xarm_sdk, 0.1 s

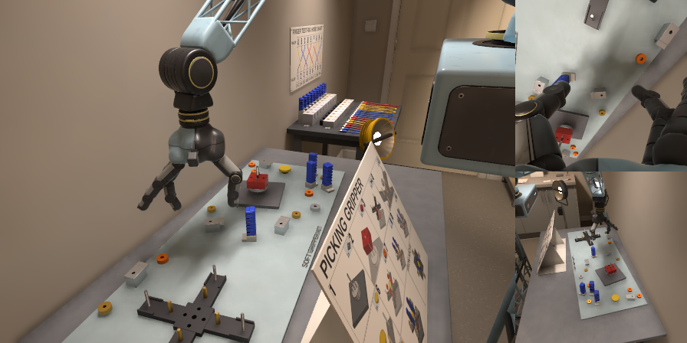R 582 37 148, 0 0 -100, 86 51 0, 103, tips 0 -64 176, 30 124 157, 0 63 178, -30 125 157. Camera 173 515 505, 44 -79 -43, -88 -47 -4
arm.set_servo_cartesian([581.6, 36.5, 148.4, 179.9, 0.2, 120.4])
arm.set_gripper_position(575)
arm.move_thumb(0.0, -63.7, 175.9)
arm.move_index(30.3, 124.2, 156.7)
arm.move_middle(0.0, 62.6, 178.4)
arm.move_ring(-30.3, 124.6, 157.2)

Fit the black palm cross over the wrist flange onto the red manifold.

arm.set_servo_cartesian([553.6, 87.6, 149.3, 180.1, -0.2, 114.9])
arm.set_gripper_position(646)
arm.move_thumb(0.0, -71.2, 175.9)
arm.move_index(30.3, 124.1, 156.8)
arm.move_middle(0.0, 68.3, 178.4)
arm.move_ring(-30.3, 123.6, 157.8)
